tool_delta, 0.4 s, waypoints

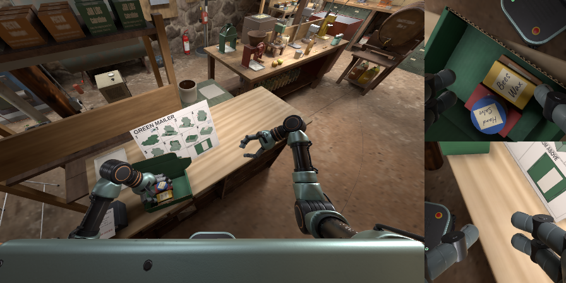R 158 573 376, -70 71 -2, -19 -16 97, 30, tips 0 -24 146, 12 23 147, -12 23 147. L -227 641 201, 34 94 2, -61 24 -75, 74, tips 0 46 145, 12 -45 146, -12 -45 147. Base. Head 0 53. Camera 1618, 0 80 60, 100 0 0

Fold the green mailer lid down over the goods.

R545589470494527523499t500500500i500499500m500499500 L506494488512515476501t500500500 B500500500
